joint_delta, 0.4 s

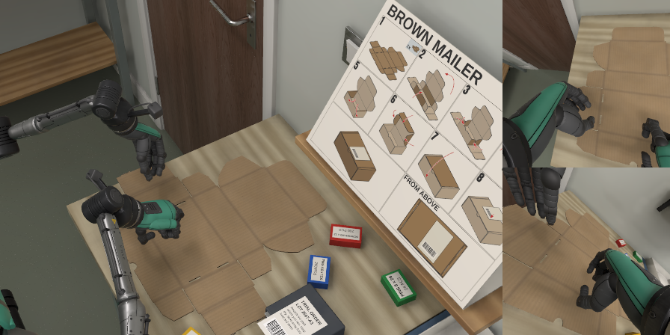R joints 64 28 -69 116 25 -95 71, 489 -12 861, 4 0 -100, 100 0 4, 15, tips 16 25 106, 17 67 106, 6 44 73, -10 40 65, -21 40 59. L joints 54 30 -34 104 45 -105 82, 536 120 907, -19 -47 -86, -76 -49 43, 20, tips 16 -31 123, 21 -65 124, 4 -67 125, -12 -70 122, -28 -72 109. Torso joints 211. Base. Camera 191 -887 2083, 34 57 -74, 85 -52 -1

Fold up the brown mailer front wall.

R472492470535455482538503t500498501i500503501m500500501r500500500l500500501 L543387481347468531569510t499507502i500495501m500498501r500500500l500499500 B500500500
